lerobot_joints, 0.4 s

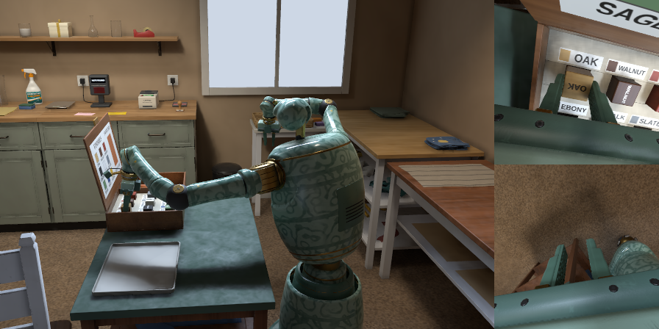R joints 144 44 -115 95 -111 111 -111, 584 -282 169, 9 -14 -99, -87 -50 -1, 30. L joints 86 66 -46 74 113 -130 98, 575 565 83, 10 13 -99, 78 -63 -1, 35. Torso joints 144. Base. Camera -907 1364 834, 67 -67 -33, -70 -71 1
{"right_j1.pos": 143.9, "right_j2.pos": 43.8, "right_j3.pos": -114.7, "right_j4.pos": 94.8, "right_j5.pos": -111.4, "right_j6.pos": 111.3, "right_j7.pos": -110.8, "right_grip.pos": 27, "left_j1.pos": 86.3, "left_j2.pos": 66.1, "left_j3.pos": -46.0, "left_j4.pos": 74.3, "left_j5.pos": 113.3, "left_j6.pos": -130.3, "left_j7.pos": 98.0, "left_grip.pos": 32, "t1.pos": 143.7, "forward.pos": 0.0, "left.pos": 0.0, "turn_left.pos": 0.0}

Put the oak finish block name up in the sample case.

{"right_j1.pos": 143.9, "right_j2.pos": 43.8, "right_j3.pos": -114.7, "right_j4.pos": 94.8, "right_j5.pos": -111.4, "right_j6.pos": 111.3, "right_j7.pos": -110.8, "right_grip.pos": 27, "left_j1.pos": 84.8, "left_j2.pos": 66.3, "left_j3.pos": -45.7, "left_j4.pos": 74.6, "left_j5.pos": 112.1, "left_j6.pos": -128.3, "left_j7.pos": 96.9, "left_grip.pos": 24, "t1.pos": 143.7, "forward.pos": 0.0, "left.pos": 0.1, "turn_left.pos": 0.0}
